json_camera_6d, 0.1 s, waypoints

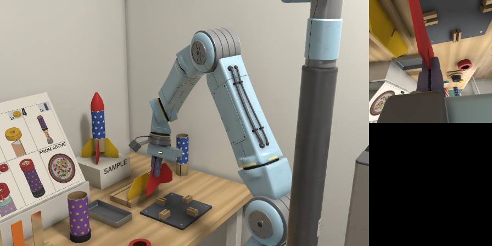R -90 150 1300, -14 98 12, 82 19 -54, 2. Camera 660, 1 -95 -30
{"arm": {"position": [-0.090, 0.150, 1.300], "rotation": [0.551, -0.023, 0.834, 0.822, 0.186, -0.538], "gripper": 0.002}}

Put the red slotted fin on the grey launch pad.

{"arm": {"position": [-0.038, 0.186, 1.273], "rotation": [0.554, -0.031, 0.832, 0.822, 0.181, -0.541], "gripper": 0.000}}
